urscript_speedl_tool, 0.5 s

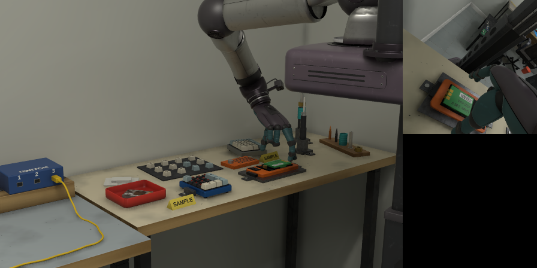R 213 432 1572, 0 100 0, 61 0 -79, 96, tips 15 -12 123, 24 104 125, 6 106 125, -10 40 66, -22 39 59. Base. Camera 1311, 0 24 97, 100 0 0

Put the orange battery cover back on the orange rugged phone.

speedl(in_tool([-0.020, -0.054, 0.002, 0.01, -0.01, -1.40]), a=5)
rq_move(69)
set_thumb([0.001, 0.046, 0.005])
set_index([-0.001, -0.035, 0.003])
set_middle([0.000, -0.035, 0.000])
set_ring([0.000, 0.000, 0.000])
set_little([0.002, 0.000, -0.002])
set_base([0.000, 0.000, 0.000])
